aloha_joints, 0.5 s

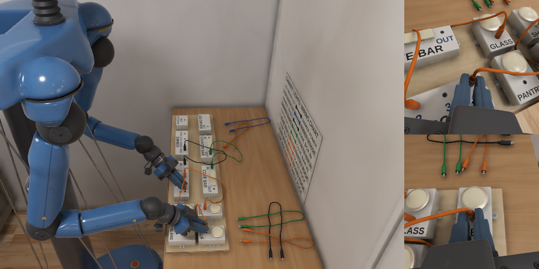R joints -13 -27 118 -4 -41 5, 433 -144 77, 76 13 -64, 17 -99 0, 10. L joints -24 -34 122 8 -38 -11, 358 72 76, 66 -39 -64, -50 -86 0, 9. Torso joints 788. Base. Camera 387 -907 1059, 4 80 -60, 100 -5 1
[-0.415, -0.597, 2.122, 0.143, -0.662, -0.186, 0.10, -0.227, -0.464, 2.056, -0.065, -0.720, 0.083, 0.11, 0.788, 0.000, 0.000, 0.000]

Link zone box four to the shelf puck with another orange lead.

[-0.403, -0.584, 2.063, 0.163, -0.635, -0.214, 0.00, -0.216, -0.455, 1.997, -0.045, -0.691, 0.067, 0.01, 0.787, 0.000, 0.000, 0.000]
